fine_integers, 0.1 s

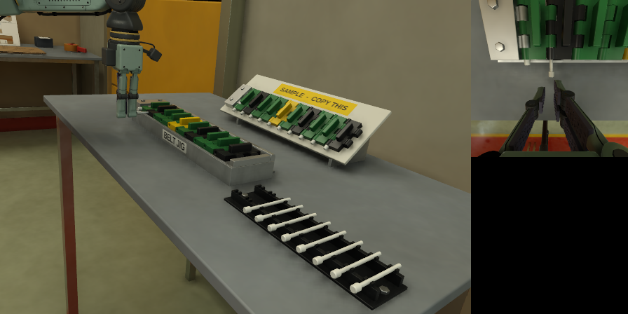R 569 99 53, 0 0 -100, -2 -100 0, 16. Base. Camera 243 -734 269, 59 73 -34, 80 -60 11
56856,9914,5292,-31384,299,-56,1553,0,0,0

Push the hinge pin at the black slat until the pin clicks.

57168,10735,5299,-31388,282,-20,1553,-8,5,0
